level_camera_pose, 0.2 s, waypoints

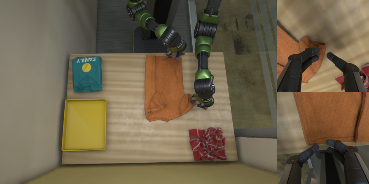R 238 1029 476, 0 100 0, -100 0 2, 20, tips 0 -19 146, 12 18 146, -12 18 147. L 364 1045 169, -7 100 0, 76 5 -65, 19, tips 0 19 146, 12 -17 147, -12 -17 147. Base. Camera 1093, 1 97 22, 100 -1 0
R559757369500600500400500502020t500500500i500500500m500500500 L591761292493600500576505435019t500500500i500500500m500500500 B500500500

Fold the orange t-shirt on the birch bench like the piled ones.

Ri500501500 L591763292493600500576505435018t500499500i500501500
